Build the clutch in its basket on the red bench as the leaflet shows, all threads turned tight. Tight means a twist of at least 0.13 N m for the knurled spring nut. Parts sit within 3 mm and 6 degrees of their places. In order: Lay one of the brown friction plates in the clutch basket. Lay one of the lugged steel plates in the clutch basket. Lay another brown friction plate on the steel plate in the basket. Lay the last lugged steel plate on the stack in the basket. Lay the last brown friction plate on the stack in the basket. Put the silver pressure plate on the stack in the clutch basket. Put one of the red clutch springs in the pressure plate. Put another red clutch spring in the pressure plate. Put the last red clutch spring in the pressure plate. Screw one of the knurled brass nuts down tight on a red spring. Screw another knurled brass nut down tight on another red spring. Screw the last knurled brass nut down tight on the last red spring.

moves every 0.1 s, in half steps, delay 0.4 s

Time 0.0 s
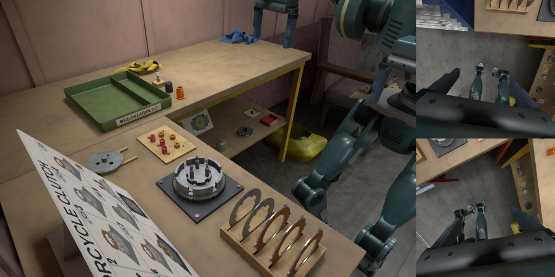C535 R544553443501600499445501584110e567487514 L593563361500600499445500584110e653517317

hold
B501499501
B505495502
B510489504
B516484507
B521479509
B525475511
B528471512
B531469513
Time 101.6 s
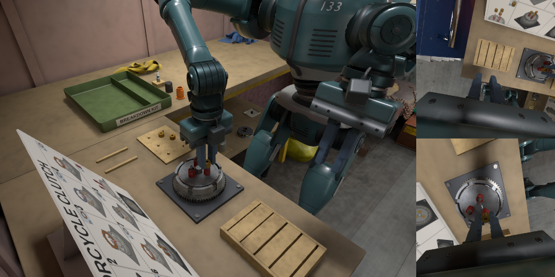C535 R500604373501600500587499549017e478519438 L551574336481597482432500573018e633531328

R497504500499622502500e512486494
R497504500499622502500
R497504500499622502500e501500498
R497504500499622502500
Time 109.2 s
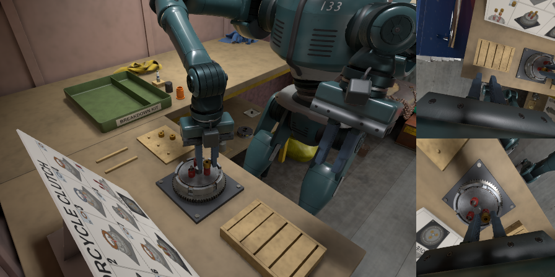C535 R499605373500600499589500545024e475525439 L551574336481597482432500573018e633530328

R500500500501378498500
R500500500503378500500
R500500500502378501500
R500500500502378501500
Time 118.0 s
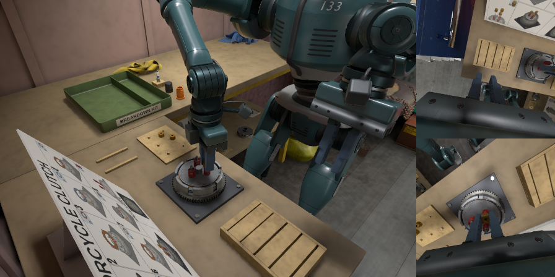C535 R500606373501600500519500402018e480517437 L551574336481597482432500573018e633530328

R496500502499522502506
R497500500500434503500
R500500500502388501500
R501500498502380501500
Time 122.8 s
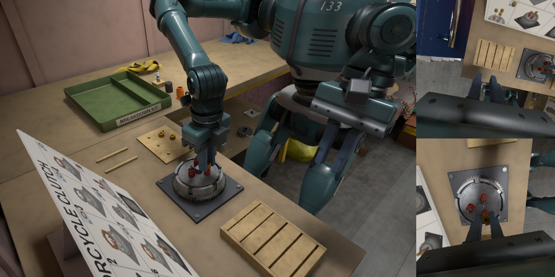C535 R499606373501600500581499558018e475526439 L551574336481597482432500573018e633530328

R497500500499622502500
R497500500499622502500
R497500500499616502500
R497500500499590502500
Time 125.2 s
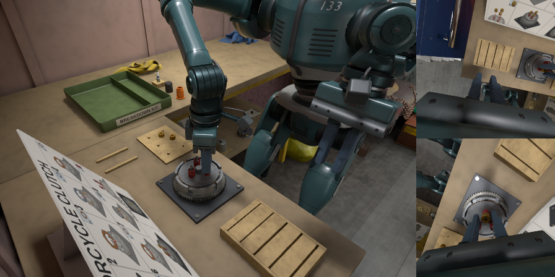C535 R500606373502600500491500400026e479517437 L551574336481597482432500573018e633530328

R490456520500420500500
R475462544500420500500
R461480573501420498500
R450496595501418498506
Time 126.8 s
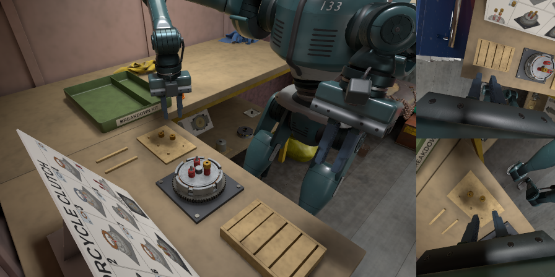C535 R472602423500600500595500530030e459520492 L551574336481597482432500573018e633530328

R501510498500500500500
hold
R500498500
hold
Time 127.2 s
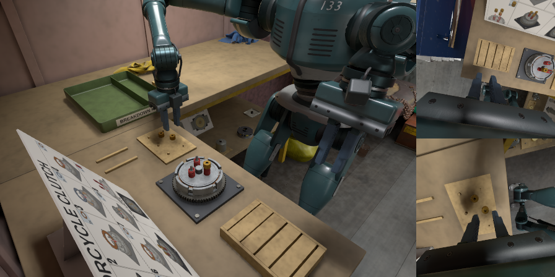C535 R471613426500600500573500568030e458528493 L551574336481597482432500573018e633530328

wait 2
R499518502
R499534502
R499538502
R500528500
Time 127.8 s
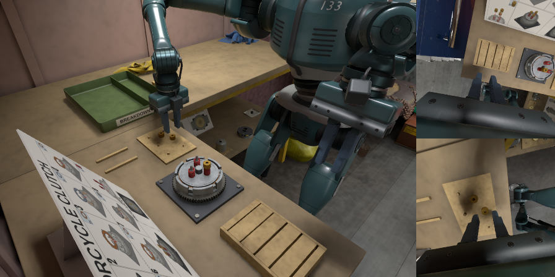C535 R471615426500600500573500568030e458528493 L551574336481597482432500573018e633530328

R502516501
R500506500
hold
R500500500500500500470
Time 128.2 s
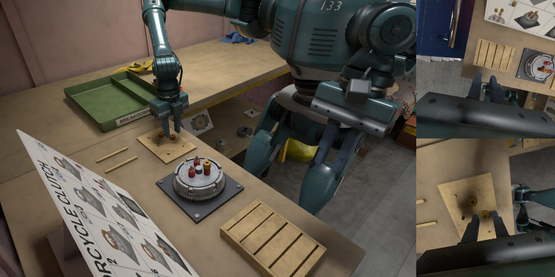C535 R471621426500600501574499568030e457532491 L551574336481597482432500573018e633530328

hold
hold
hold
hold
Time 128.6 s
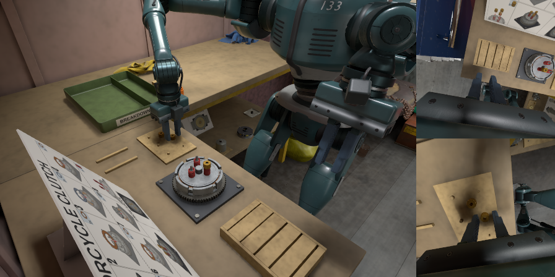C535 R471622426500600500574500568030e457532491 L551574336481597482432500573018e633530328

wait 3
R500484500500462500500
R500466500501424498500e502478507
R500444500501410498500e504468511
R502426494501410498500
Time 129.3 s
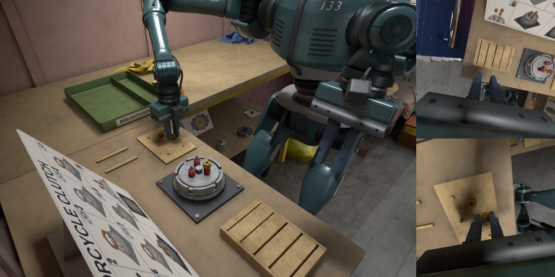C535 R471622426500600500574500568018e457532491 L551574336481597482432500573018e633530328

R506410475500410500500
R517408450500408500500
R529436417503408500500
R535470392503410500500e509482387
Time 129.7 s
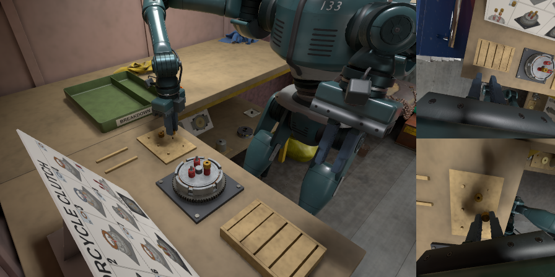C535 R471615426501600500538499593018e458528493 L551574336481597482432500573018e633530328

R540492378501410498500e516496375
R542498377498408499500e524506381
R543500378498408499500
R541502381500408500500
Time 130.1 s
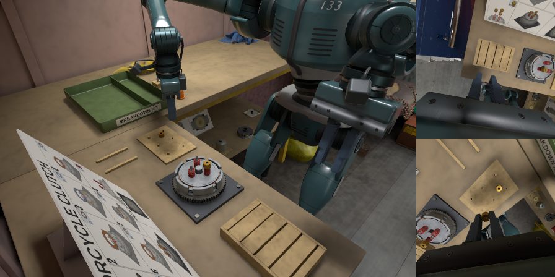C535 R475597413500600501463499593018e459521479 L551574336481597482432500573018e633530328

R537504393500410500500
R530506413500416500500
R516516447497446500500
R507524478
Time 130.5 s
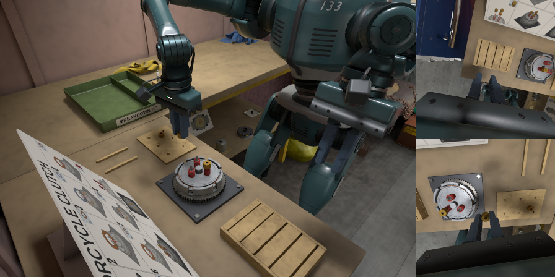C535 R485597387501600501413500550018e466524453 L551574336481597482432500573018e633530328

R500518493
R498506499500500500500
hold
hold
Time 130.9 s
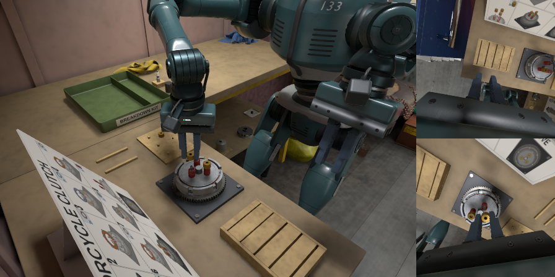C535 R490598372500600501400500504018e472528442 L551574336481597482432500573018e633530328

hold
R500500500
hold
hold
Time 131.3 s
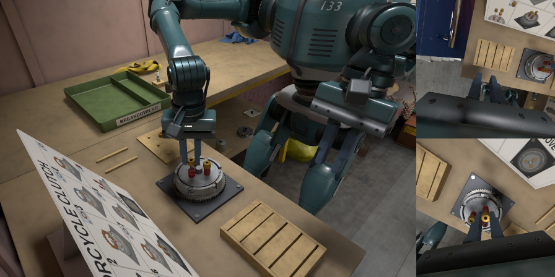C535 R490601371500600500400500502018e472529441 L551574336481597482432500573018e633530328

hold
R500502500
R500506497
R500510497
R500512497
R500512500
R500514500
R500512500
R500500500
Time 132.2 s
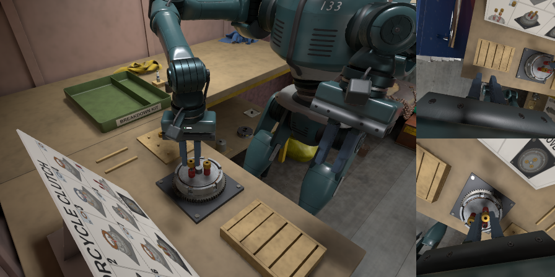C535 R490602370500600501400500503018e472530441 L551574336481597482432500573018e633530328

hold
hold
hold
hold
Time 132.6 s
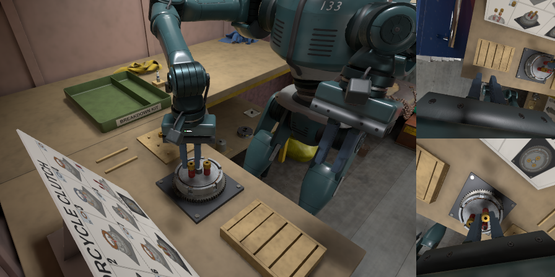C535 R490604371500600500400500503018e472531441 L551574336481597482432500573018e633530328

hold
R500500497500550500500
R500500497500600500500
R498500499499620502500
R498500499499622502500e504484498
R498500499498622503500
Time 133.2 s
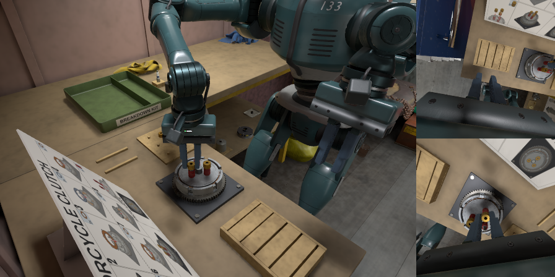C535 R490604371501600501401501516018e472531441 L551574336481597482432500573018e633530328

R498500499498620503500
R498500499499620502500
R498500499499622502500
R499500502499622504500e507480498
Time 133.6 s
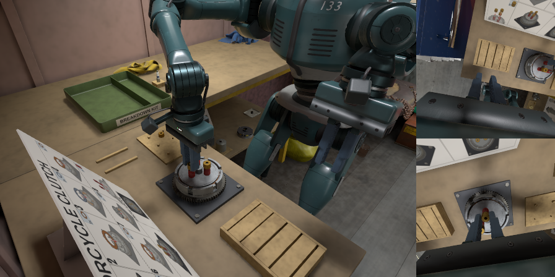C535 R490604371501600501451500587018e473528440 L551574336481597482432500573018e633530328

R499500502499622504500
R499500502499622502500
R499500502499622502500e508482496
R500500500498622503500
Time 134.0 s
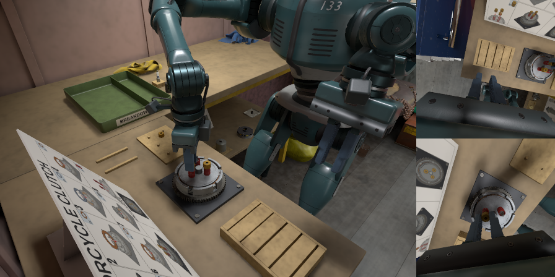C535 R490604371501600501537499593018e474526440 L551574336481597482432500573018e633530328

R500500500498622503500
R500500500499622504500
R500500500500622503500e514478491
R500500500499622504500
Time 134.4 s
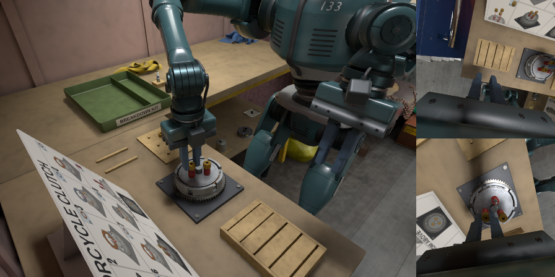C535 R490604371501600501592498540018e475523439 L551574336481597482432500573018e633530328

R500500500499620504500
R500500500499620504500
R500500500499622504500e509490494
R500500500499622504500
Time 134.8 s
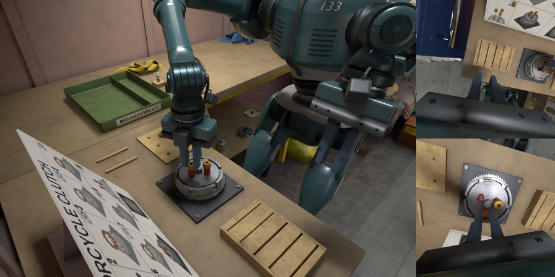C535 R490604371501600501588499452018e477520438 L551574336481597482432500573018e633530328

R500500500499622502500e501500498
R498500499499622502500
R498500499499606502510
R498500499500522500506
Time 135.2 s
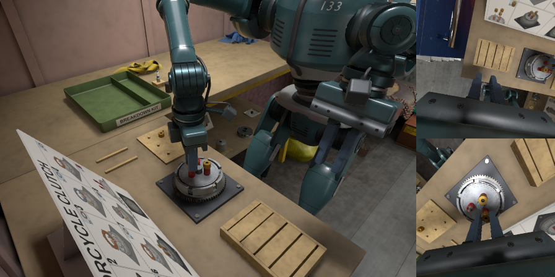C535 R490604371500600501506501400018e480515436 L551574336481597482432500573018e633530328

R500500500498432499500
R502500501500388497500
R502500501501378498500
R500500500501378498500
